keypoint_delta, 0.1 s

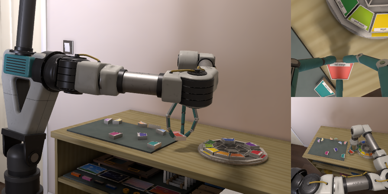R 164 426 1431, -1 100 0, -9 0 -100, 34, tips 0 -14 199, 13 7 199, -36 21 199. Base. Camera 494, 1 19 98, 100 -4 0

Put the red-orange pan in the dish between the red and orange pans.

R566500472515500481488500520t500502500i498500500m507495499 B500500500
